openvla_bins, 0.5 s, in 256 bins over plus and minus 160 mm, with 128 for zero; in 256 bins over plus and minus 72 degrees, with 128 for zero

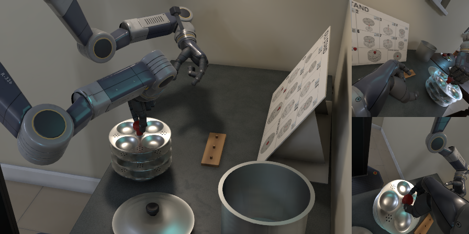R -95 17 1299, 3 84 55, -41 -49 77, 14, tips 15 26 124, 15 66 125, 7 43 65, -10 41 58, -21 40 52. L 26 -112 1470, -41 84 -34, -87 -25 42, 33, tips 15 -14 124, 15 -80 125, 7 -44 74, -10 -40 66, -21 -39 60. Base. Camera 884, -3 -83 -55

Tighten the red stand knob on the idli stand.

129 129 128 131 210 182 0 128 128 128 128 128 128 128 129 127 128 130 127 127 129 127 128 128 128 128 128 128 89 128 128 128 128 128 128 128 128 128 128 128 128 128 128 128 128 128 128
